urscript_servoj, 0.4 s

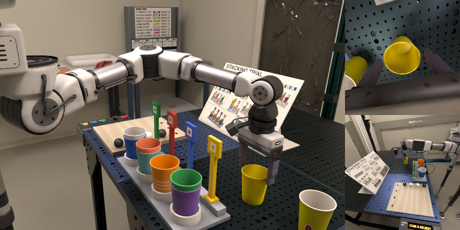R joints -24 100 96 94 80 84 110, 738 -213 90, 0 0 -100, -1 100 0, 90. Torso joints 607. Base. Camera 214 -676 492, 47 81 -35, 87 -49 1
servoj([-0.4114, 1.7443, 1.6677, 1.6408, 1.4037, 1.4676, 1.9245])
rq_move(46)
set_torso([0.607])
set_base([0.000, 0.000, 0.0000])

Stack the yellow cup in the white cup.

servoj([-0.4104, 1.7446, 1.6675, 1.6397, 1.4033, 1.4680, 1.9246])
rq_move(95)
set_base([0.000, 0.000, 0.0004])
